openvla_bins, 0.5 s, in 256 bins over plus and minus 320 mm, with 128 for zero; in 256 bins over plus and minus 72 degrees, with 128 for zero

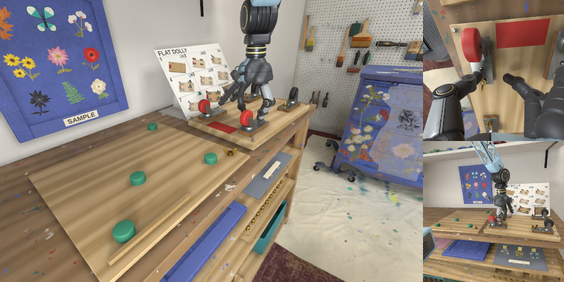R 139 -100 682, 4 87 49, -63 -36 69, 45, tips 0 -37 176, 30 124 157, 0 31 178, -30 125 157. Base. Camera 321, -4 -87 -48

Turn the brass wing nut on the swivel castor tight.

129 121 140 128 128 128 66 128 129 128 128 128 128 128 128 128 128 128 128 128 128 128
